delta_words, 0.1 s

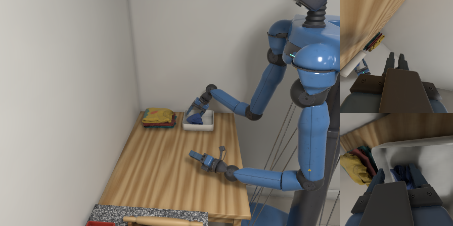R 118 894 1581, -52 85 7, 84 53 -11, 70. L 78 841 1085, -77 -3 64, -37 -79 -48, 14. Base. Camera 937, -2 48 88, 100 5 0

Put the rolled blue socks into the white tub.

R right 3 away 1 tipright 2 open 4 L right 0 B500500500
